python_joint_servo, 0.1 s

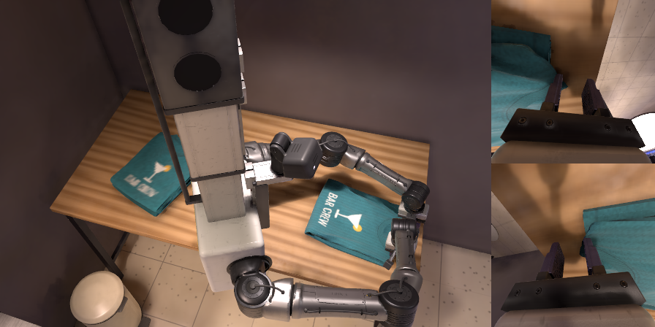R joints 92 20 -112 86 84 -71 15, 577 -85 23, 12 -9 -99, -80 58 -15, 35. L joints 80 10 -91 57 81 -72 -79, 672 35 22, 13 -10 -99, 79 -58 17, 35. Torso joints 334. Base. Camera 19 -656 1450, 5 61 -79, 98 -16 -6
right.servo_j([1.605, 0.340, -1.963, 1.504, 1.474, -1.232, 0.261])
right.gripper.move(0.035)
left.servo_j([1.390, 0.171, -1.597, 0.986, 1.417, -1.263, -1.371])
left.gripper.move(0.035)
torso.move(0.334)
base.move(0.000, 0.000, 0.000)

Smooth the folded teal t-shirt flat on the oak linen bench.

right.servo_j([1.603, 0.339, -1.971, 1.490, 1.458, -1.230, 0.255])
left.servo_j([1.387, 0.161, -1.593, 0.969, 1.414, -1.251, -1.378])
